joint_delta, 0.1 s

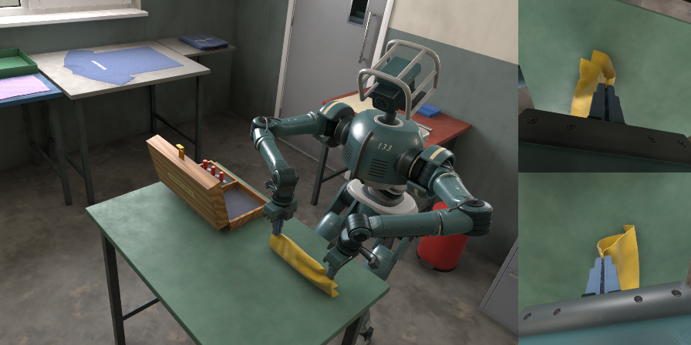R joints 93 16 -93 81 -87 88 -26, 499 -34 89, 0 0 -100, -100 -1 0, 2. L joints 107 45 -113 92 -69 71 -48, 500 203 93, -1 -21 -98, 100 2 -1, 3. Torso joints 317. Base. Camera 1329 676 988, -60 -60 -53, -74 66 10

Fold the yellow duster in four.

R478473491424484481451498 L462465504427499487462497 B500500500
